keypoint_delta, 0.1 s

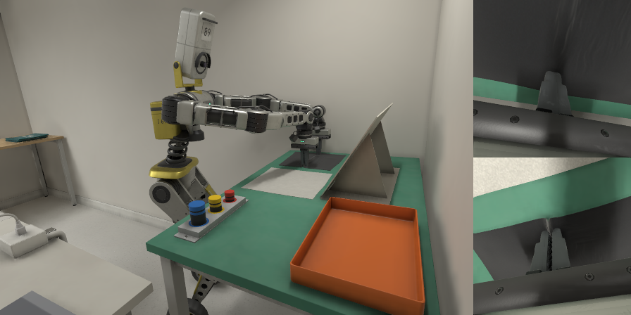R 283 353 1156, 0 100 0, -83 0 56, 3. L 400 353 1340, 1 100 0, -83 1 56, 0. Base. Camera 366, -2 25 97, 100 7 0

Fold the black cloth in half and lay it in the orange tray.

R500504499503500498496500503 L500502500496500502504500497 B500500500
